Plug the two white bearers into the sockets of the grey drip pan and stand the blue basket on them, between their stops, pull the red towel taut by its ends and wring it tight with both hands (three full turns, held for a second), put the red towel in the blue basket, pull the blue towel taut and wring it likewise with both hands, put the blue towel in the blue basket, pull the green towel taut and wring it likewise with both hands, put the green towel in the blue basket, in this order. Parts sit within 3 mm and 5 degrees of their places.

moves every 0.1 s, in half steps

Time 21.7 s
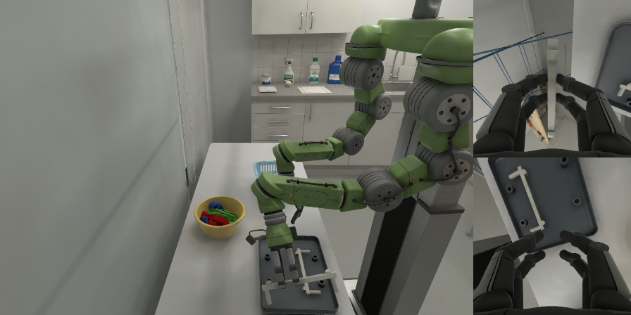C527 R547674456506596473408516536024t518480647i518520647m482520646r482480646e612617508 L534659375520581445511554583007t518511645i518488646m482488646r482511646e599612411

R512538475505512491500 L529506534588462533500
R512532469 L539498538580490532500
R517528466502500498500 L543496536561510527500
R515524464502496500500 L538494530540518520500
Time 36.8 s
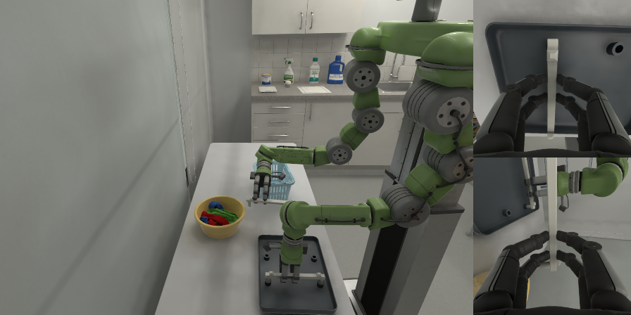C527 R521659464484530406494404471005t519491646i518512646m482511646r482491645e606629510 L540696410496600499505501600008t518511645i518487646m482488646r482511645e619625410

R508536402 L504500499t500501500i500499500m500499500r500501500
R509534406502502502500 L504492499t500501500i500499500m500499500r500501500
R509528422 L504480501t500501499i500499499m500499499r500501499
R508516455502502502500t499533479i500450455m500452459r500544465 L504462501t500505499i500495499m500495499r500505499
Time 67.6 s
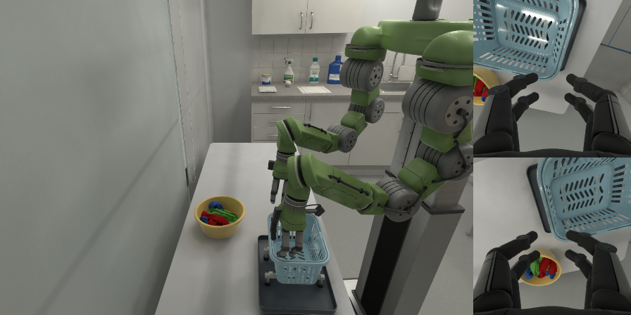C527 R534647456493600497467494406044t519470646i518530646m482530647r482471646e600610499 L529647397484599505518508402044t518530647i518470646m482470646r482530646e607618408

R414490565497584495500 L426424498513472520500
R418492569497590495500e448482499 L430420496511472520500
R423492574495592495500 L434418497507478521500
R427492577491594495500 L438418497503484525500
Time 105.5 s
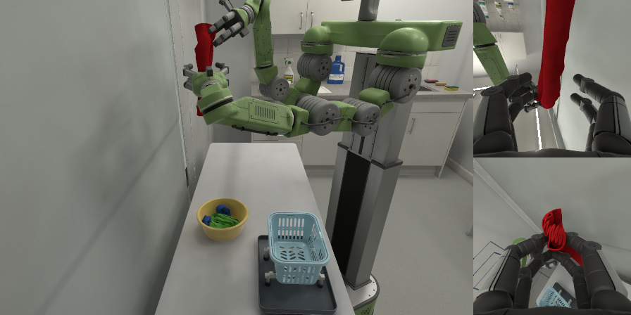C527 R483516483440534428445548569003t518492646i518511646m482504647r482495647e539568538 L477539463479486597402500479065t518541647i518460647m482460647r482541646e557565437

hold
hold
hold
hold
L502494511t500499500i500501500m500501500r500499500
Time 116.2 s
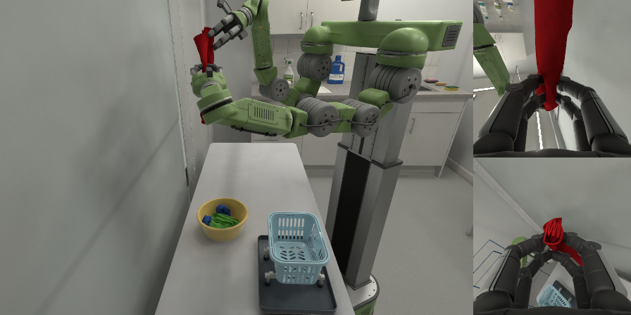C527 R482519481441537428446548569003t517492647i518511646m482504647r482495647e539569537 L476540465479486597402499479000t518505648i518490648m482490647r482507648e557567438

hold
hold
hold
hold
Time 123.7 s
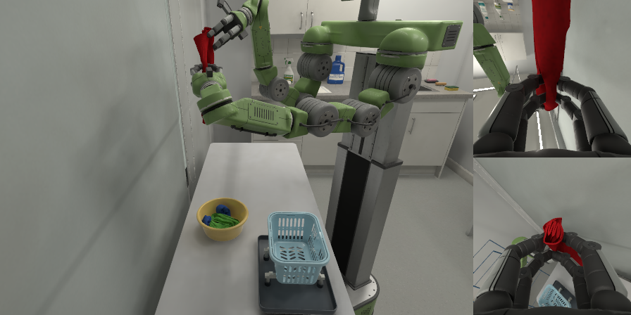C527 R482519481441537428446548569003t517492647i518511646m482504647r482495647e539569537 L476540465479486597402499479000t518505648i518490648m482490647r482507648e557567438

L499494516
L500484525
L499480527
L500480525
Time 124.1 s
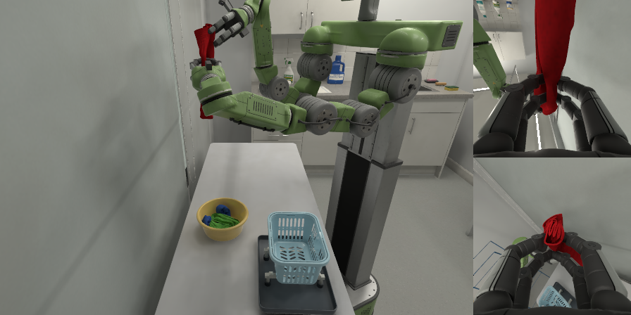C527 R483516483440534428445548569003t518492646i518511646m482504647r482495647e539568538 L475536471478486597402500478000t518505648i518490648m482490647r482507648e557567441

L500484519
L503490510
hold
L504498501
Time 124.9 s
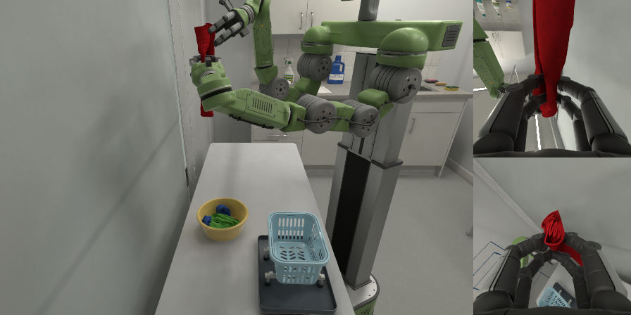C527 R483516483440534428445548569003t518492646i518511646m482504647r482495647e539568538 L475535472478486597402500478000t518505648i518490648m482490647r482507648e557566442

hold
Rt500534475i500454463m500455458r500545459
Rt500519487i500470481m500472479r500528479
Rt500498498i500496497m500502496r500499496
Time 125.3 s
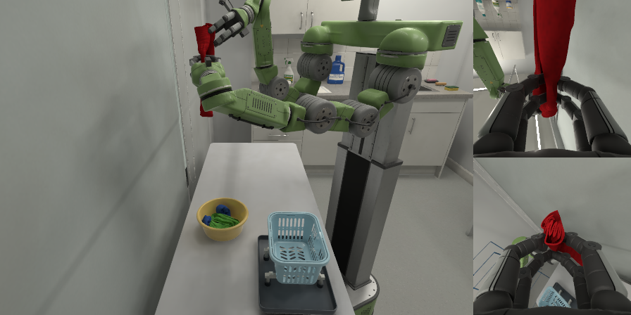C527 R483516483440534428445548569004t518491646i518510646m482505646r482495646e539568538 L475535472478486597402500478000t518505648i518490648m482490647r482507648e557566442

Rt500489501i500509501m500515500r500485500
Rt501489501i500512501m500515501
Rt501489501i500512502
Rt500496500i500505501
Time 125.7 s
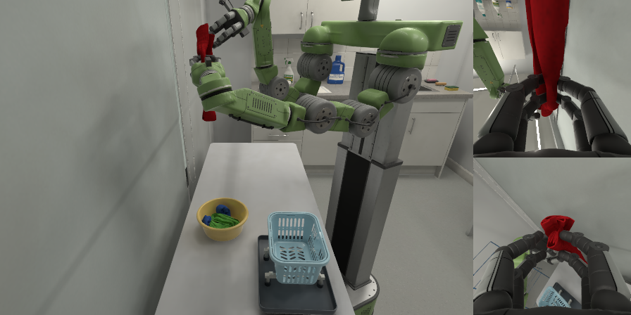C527 R483516483440534428445548569027t519478647i518521647m482519647r482482647e539568538 L475535472478486597402500478000t518505648i518490648m482490647r482507648e557566442

Rt499500500
Rt500502500i500499500
hold
hold
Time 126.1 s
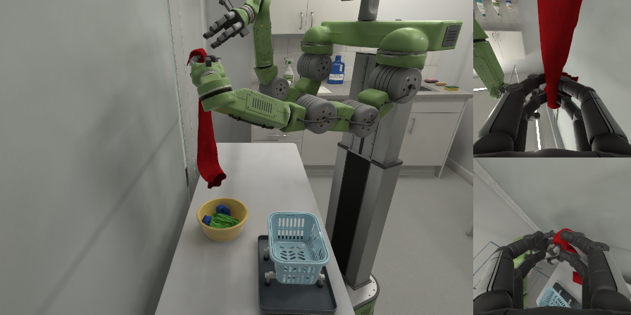C527 R483516483440534428445548569026t518480647i518521647m482520647r482481647e539568538 L475535472478486597402500478000t518505648i518490648m482490647r482507648e557566442

hold
hold
hold
hold
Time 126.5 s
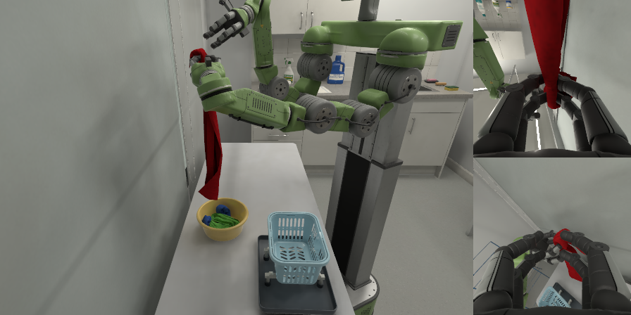C527 R483516483440534428445548569025t519480647i518521647m482520647r482481647e539568538 L475535472478486597402500478000t518505648i518490648m482490647r482507648e557566442

hold
hold
hold
hold
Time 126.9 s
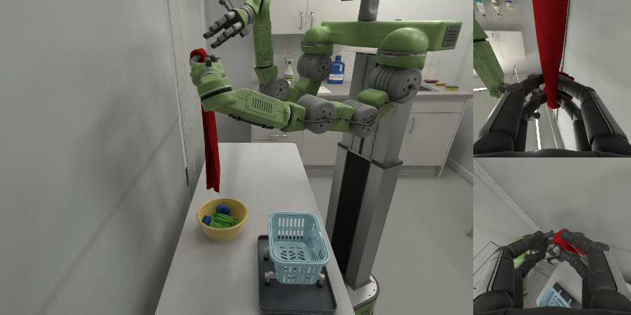C527 R483516483440534428445548569025t519480647i518521647m482520647r482481647e539568538 L475535472478486597402500478000t518505648i518490648m482490647r482507648e557566442

hold
hold
hold
hold
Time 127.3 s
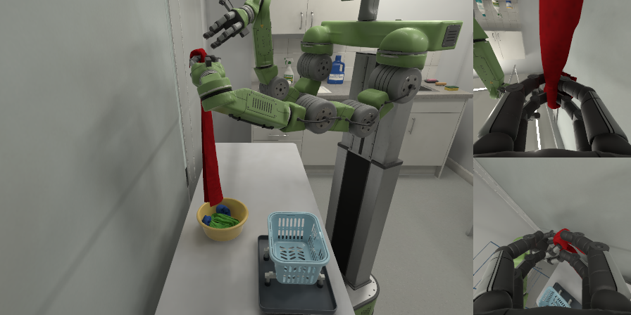C527 R483516483440534428445548569025t519480647i518521647m482520647r482481647e539568538 L475535472478486597402500478000t518505648i518490648m482490647r482507648e557566442

hold
hold
hold
hold
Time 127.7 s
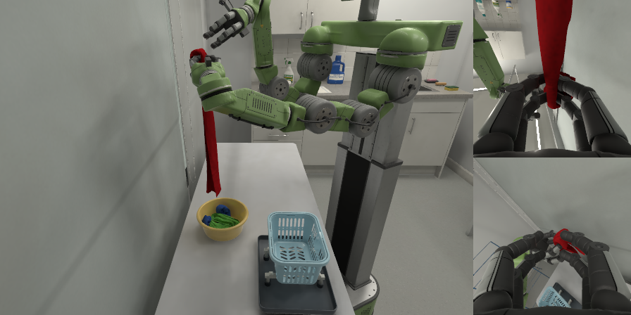C527 R483516483440534428445548569025t519480647i518521647m482520647r482481647e539568538 L475535472478486597402500478000t518505648i518490648m482490647r482507648e557566442

hold
hold
hold
hold
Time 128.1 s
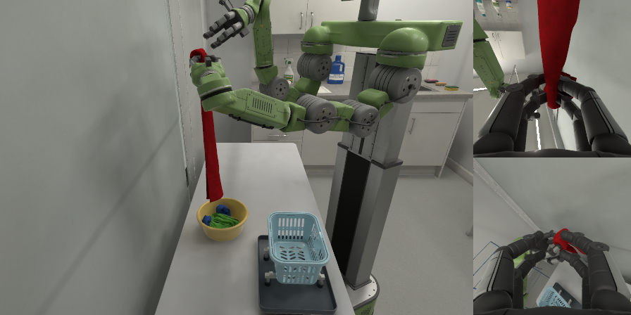C527 R483516483440534428445548569025t519480647i518521647m482520647r482481647e539568538 L475535472478486597402500478000t518505648i518490648m482490647r482507648e557566442

hold
hold
hold
hold
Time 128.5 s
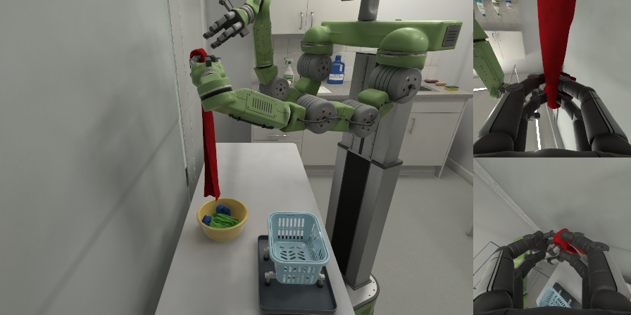C527 R483516483440534428445548569025t519480647i518521647m482520647r482481647e539568538 L475535472478486597402500478000t518505648i518490648m482490647r482507648e557566442

hold
hold
hold
hold
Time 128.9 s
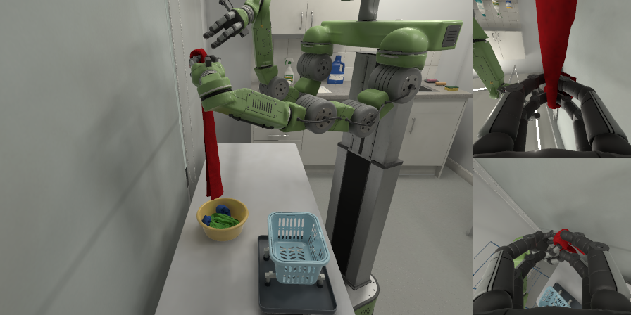C527 R483516483440534428445548569025t519480647i518521647m482520647r482481647e539568538 L475535472478486597402500478000t518505648i518490648m482490647r482507648e557566442

hold
hold
hold
hold
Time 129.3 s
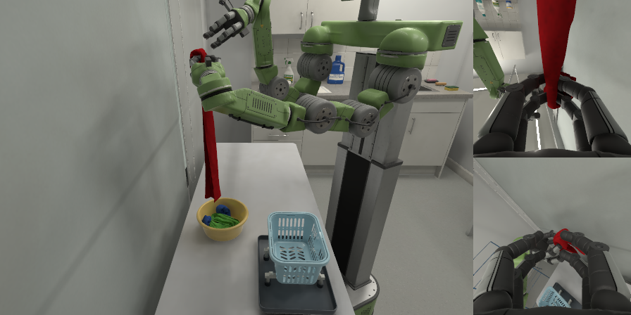C527 R483516483440534428445548569025t519480647i518521647m482520647r482481647e539568538 L475535472478486597402500478000t518505648i518490648m482490647r482507648e557566442

hold
hold
hold
hold
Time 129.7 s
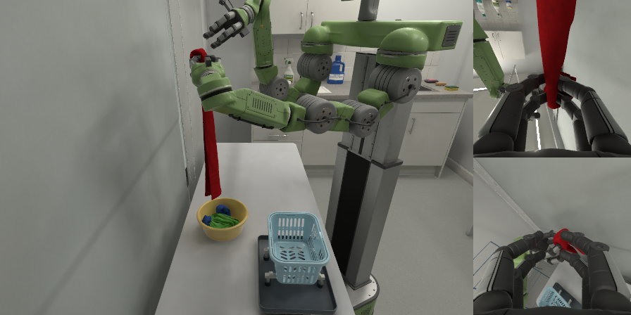C527 R483516483440534428445548569025t519480647i518521647m482520647r482481647e539568538 L475535472478486597402500478000t518505648i518490648m482490647r482507648e557566442

hold
hold
hold
hold
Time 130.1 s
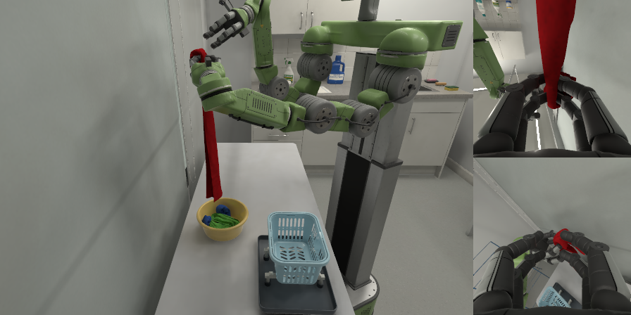C527 R483516483440534428445548569025t519480647i518521647m482520647r482481647e539568538 L475535472478486597402500478000t518505648i518490648m482490647r482507648e557566442

hold
hold
hold
hold
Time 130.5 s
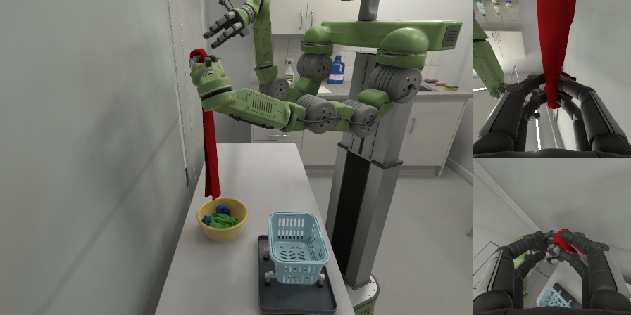C527 R483516483440534428445548569025t519480647i518521647m482520647r482481647e539568538 L475535472478486597402500478000t518505648i518490648m482490647r482507648e557566442

hold
hold
hold
hold
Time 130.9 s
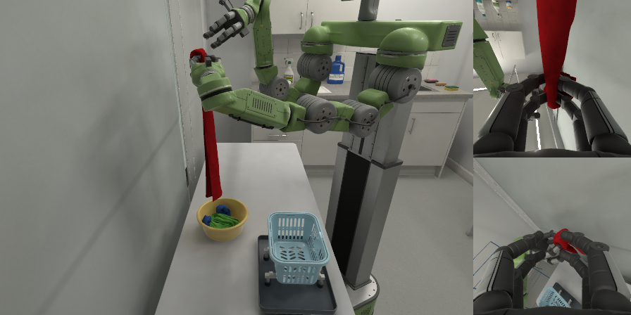C527 R483516483440534428445548569025t519480647i518521647m482520647r482481647e539568538 L475535472478486597402500478000t518505648i518490648m482490647r482507648e557566442

hold
hold
hold
hold
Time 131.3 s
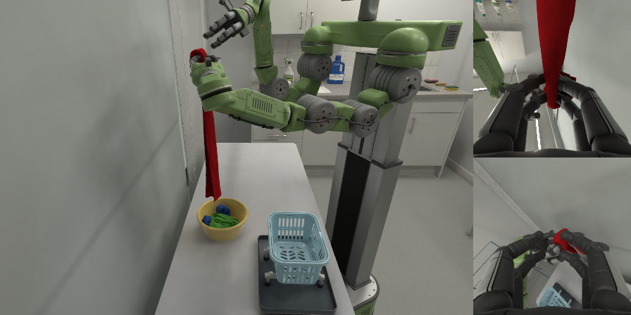C527 R483516483440534428445548569025t519480647i518521647m482520647r482481647e539568538 L475535472478486597402500478000t518505648i518490648m482490647r482507648e557566442

hold
hold
hold
hold
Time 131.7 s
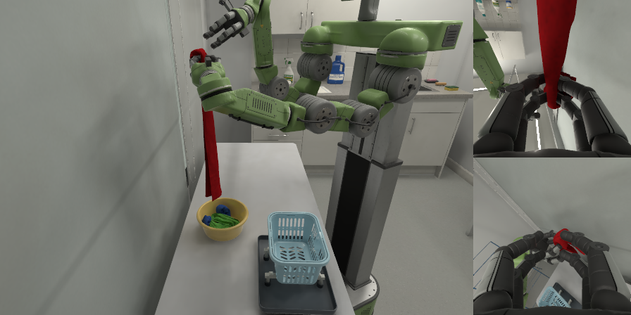C527 R483516483440534428445548569025t519480647i518521647m482520647r482481647e539568538 L475535472478486597402500478000t518505648i518490648m482490647r482507648e557566442

hold
hold
hold
hold
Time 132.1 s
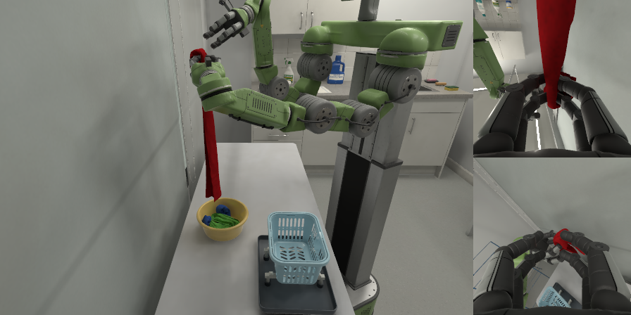C527 R483516483440534428445548569025t519480647i518521647m482520647r482481647e539568538 L475535472478486597402500478000t518505648i518490648m482490647r482507648e557566442

R505498504502498511500t500499500m500501500r500499500 Le498490499
R508498509506498525500t500494500i500506500m500507500r500493500
R511498518510500539500t500488500i500511500m500512500r500487500
R516500529513502549500t500484500i500516500m500517500r500483500
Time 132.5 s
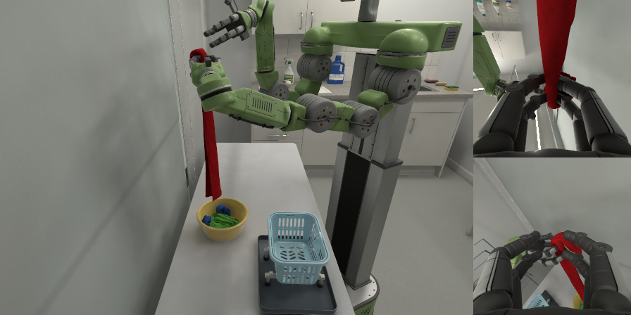C527 R484516485434524429436532570040t519472647i518527647m482527647r482473647e540574537 L475535472478486597402500478000t518505648i518490648m482490647r482507648e557565442

R524506540514506551500t500483500i500518500m500518500r500482500
R527512550509512548500t500482500i500519500m500519500r500481500
R527524558493518532500t500486500i500515500m500515500r500485500
R523540563476518515500
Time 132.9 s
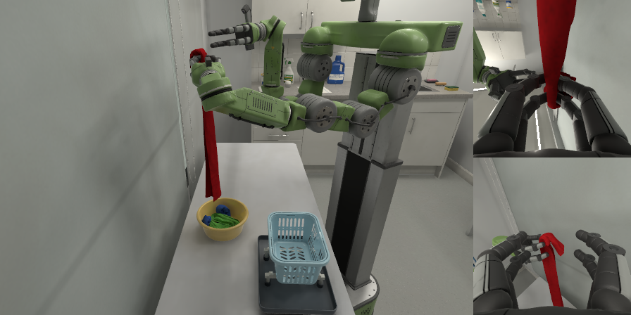C527 R488518495424507436436512576077t519453647i518546647m482546647r482454647e544590539 L475535472478486597402500478000t518505648i518490648m482490647r482507648e557565442

R511566554451508489500 L503498503497498503500
R496590541429494467500 L504496506492496504500
R481606519425482455500 L506494508489492507500
R470612500432476451500 L508494509484490509500
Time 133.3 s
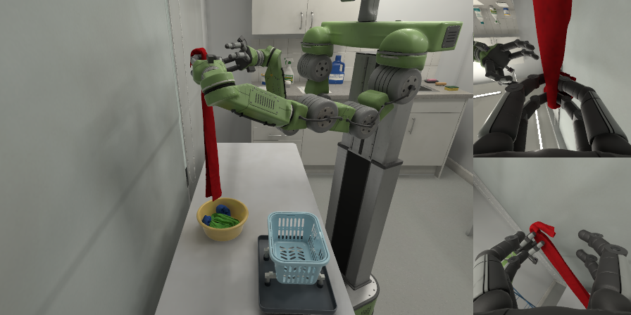C527 R487538503426491434443560556084t519450647i518550647m482550647r482450647e558613552 L475534473475491596404495474000t518505648i518490648m482490646r482507648e558566442

R467616491448476455500 L509494510480486510500
R466616488465482460500 L507494511477482511500
R467616491484490471500 L508496513477478511500
R470616494501496479500 L507498515479474512500
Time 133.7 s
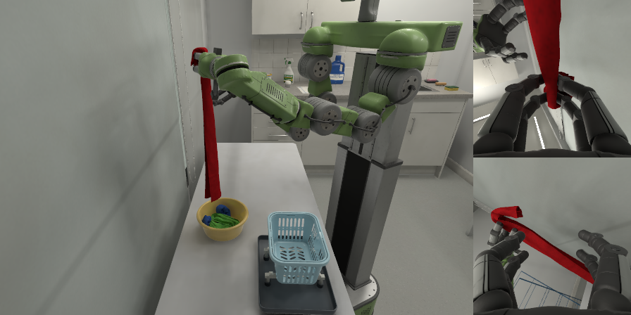C527 R480563501431495427457583535084t519450647i518550647m482550647r482450647e571624559 L476534476461504592409482462000t518505648i518490648m482491646r482507648e561569444

R478616497510500484500 L511500517484470509500
R482616496510500484500 L516498520492466506500
R489616496498500476500 L518498521501464503500
R492620499484498467500 L519498519508464503500
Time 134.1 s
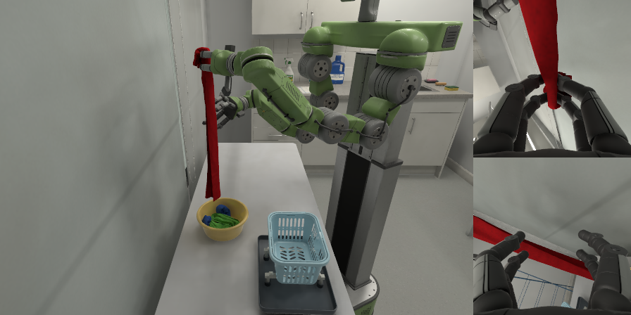C527 R476586500432506427467587537084t519450647i518550647m482550647r482450647e579628561 L478534479442507581420477444000t518505648i518490648m482491646r482507648e570578450

R498620499464498456500 L521500513514468503500
R506620500445498445500 L521500512519470500500m500549458
R515612499431498436500 L522500510526476498500
R522602497424498432500 L522500510528482499500e548536527
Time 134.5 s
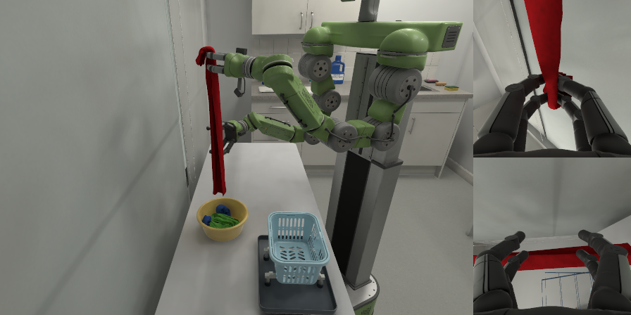C527 R477614499436502424511599494084t519450647i518550647m482550647r482450647e590631564 L482534481424495565436489424000t518505648i518490647m482491646r482507648e581589457

R529592495422498431500 L519500506525486500500
R536584493423496429500 L516498503521490501500
R542576493423496429500 L514494503515492501500
R548572495425494430500 L510496501508494501500
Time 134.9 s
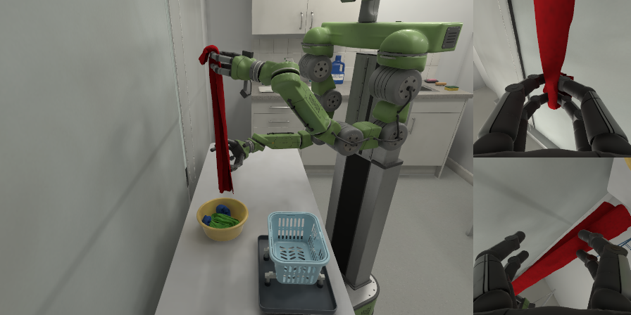C527 R485631498436492424556562445084t519450647i518550647m482550647r482450647e598632566 L484533482420487558442499419000t518505648i518490647m482491646r482507648e588594461

R552564497429492431500 L506496500504496501500
R551554499435492436500
R542538500451494451500
R531524502467496467500
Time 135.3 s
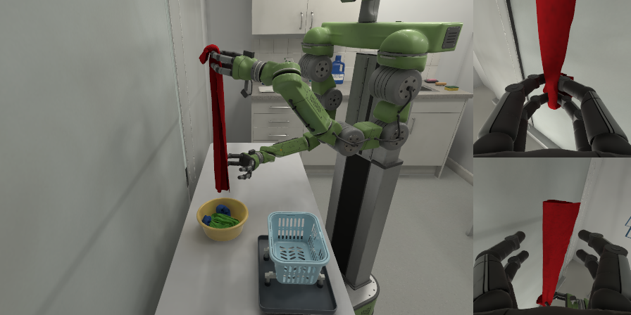C527 R494642498434487426574507433084t519450647i518550647m482550647r482450647e606632570 L485533482419486557443500418000t518505648i518490647m482491646r482507648e589595462

R516510501482498483500
R506504500
hold
hold
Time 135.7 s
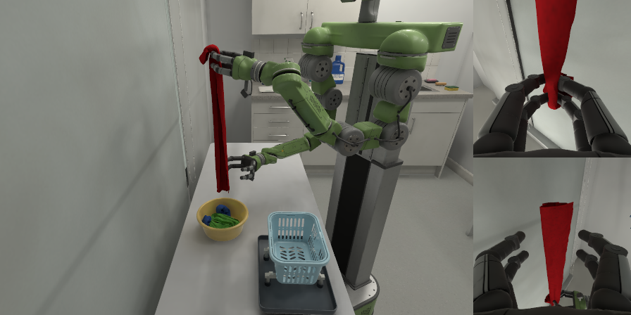C527 R495643498434486426575500434084t519450647i518550647m482550647r482450647e607632571 L484533482419486557443500418000t518505648i518490647m482491646r482507648e589595462

L504498501
hold
hold
hold
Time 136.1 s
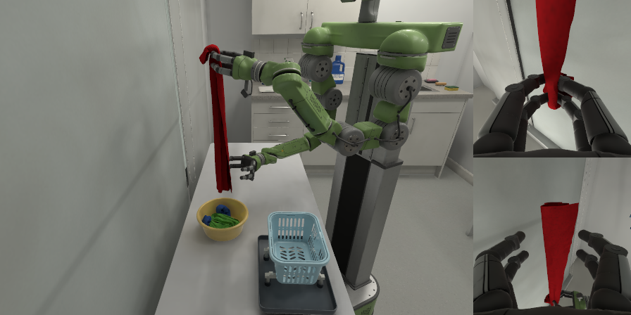C527 R495643498434486426575500434084t519450647i518550647m482550647r482450647e607632571 L485533482419486557443500418000t518505648i518490647m482491646r482507648e589595462

R501496498
hold
R502498501
hold
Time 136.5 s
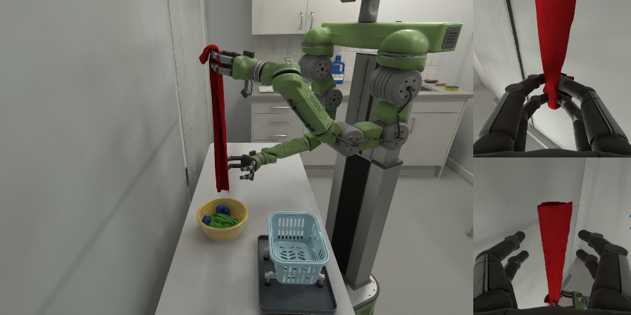C527 R495643498434486426575500434084t519450647i518550647m482550647r482450647e606632571 L484533482419486557443500418000t518505648i518490647m482491646r482507648e589595462

hold
hold
hold
hold
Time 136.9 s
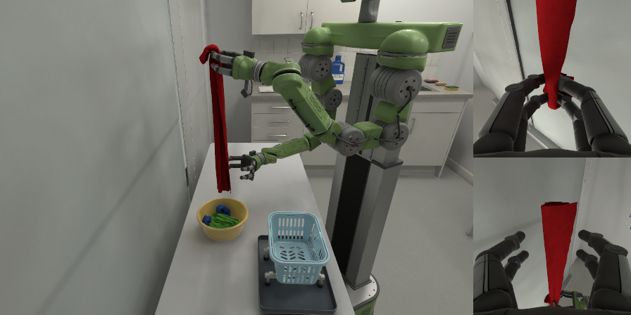C527 R495643498434486426575500434084t519450647i518550647m482550647r482450647e607632571 L485533482419486557443500418000t518505648i518490647m482491646r482507648e589595462

hold
hold
hold
hold
hold
